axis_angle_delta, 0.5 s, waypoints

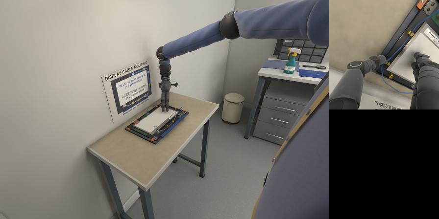R 936 -438 852, -4 7 -100, -62 78 8, 75, tips 0 -7 175, 15 90 178, -15 90 178. Base. Camera 164 330 1468, 61 -59 -52, -72 -70 -5

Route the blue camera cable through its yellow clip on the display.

position: 0.0 1.2 1.6; gripper: 7.5; thumb: 0.0 0.0 0.0; index: 0.0 -0.1 0.0; middle: 0.0 0.0 0.1
base: 0.0 0.0 0.0
